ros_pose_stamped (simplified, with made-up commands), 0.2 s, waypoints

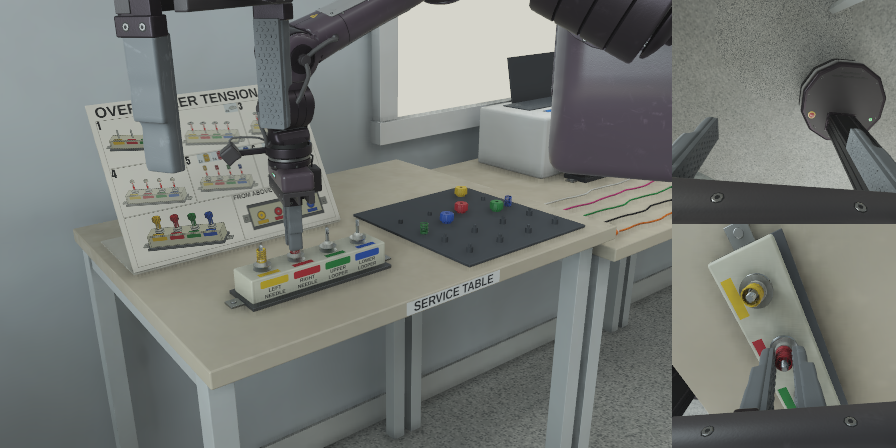R 530 -102 929, 0 0 -100, 67 -74 0, 14. L 286 394 1220, 0 0 -100, 0 -100 0, 110. Base. Camera 37 742 1308, 42 -84 -34, -90 -43 -3
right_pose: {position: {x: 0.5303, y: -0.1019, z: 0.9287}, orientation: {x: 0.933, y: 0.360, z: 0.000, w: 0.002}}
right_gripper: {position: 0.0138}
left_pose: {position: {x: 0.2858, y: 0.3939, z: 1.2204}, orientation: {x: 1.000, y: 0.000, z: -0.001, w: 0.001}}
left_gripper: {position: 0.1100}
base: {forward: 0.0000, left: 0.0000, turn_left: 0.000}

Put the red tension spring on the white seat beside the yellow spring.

right_pose: {position: {x: 0.5299, y: -0.1032, z: 0.9290}, orientation: {x: 0.933, y: 0.360, z: 0.000, w: 0.001}}
right_gripper: {position: 0.0000}
left_pose: {position: {x: 0.2857, y: 0.3941, z: 1.2204}, orientation: {x: 1.000, y: 0.000, z: 0.000, w: 0.001}}
base: {forward: 0.0001, left: 0.0000, turn_left: 0.000}
